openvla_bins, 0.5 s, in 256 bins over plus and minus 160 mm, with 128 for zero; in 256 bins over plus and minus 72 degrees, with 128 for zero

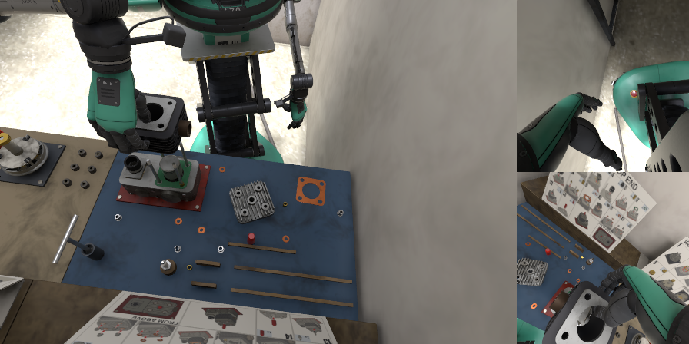R -216 -76 528, -3 24 97, -12 96 -24, 25, tips 15 28 124, 20 67 125, 4 67 125, -12 66 122, -28 64 109. L 104 -235 1152, -44 -10 89, -53 -77 -35, 96, tips 15 12 123, 21 -106 124, 4 -106 125, -13 -107 122, -28 -104 102. Base. Camera 1522, 6 -48 -87

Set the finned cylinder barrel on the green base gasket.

128 140 142 132 127 127 25 128 128 128 128 128 128 128 128 128 128 128 128 128 128 128 128 128 128 128 128 128 255 128 128 128 128 128 128 128 128 128 128 128 128 128 128 128 128 128 128
